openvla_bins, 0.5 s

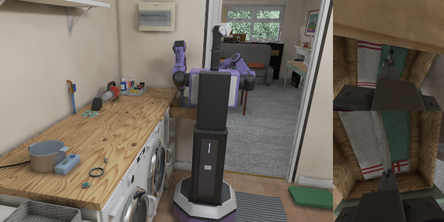R 323 -110 2239, -2 94 33, 21 -32 92, 2. L 143 -125 2276, -1 94 33, 21 -32 92, 2. Base. Camera 1509, 1 -94 -33

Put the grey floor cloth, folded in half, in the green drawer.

125 149 119 130 128 128 9 125 148 120 128 128 128 9 128 128 128
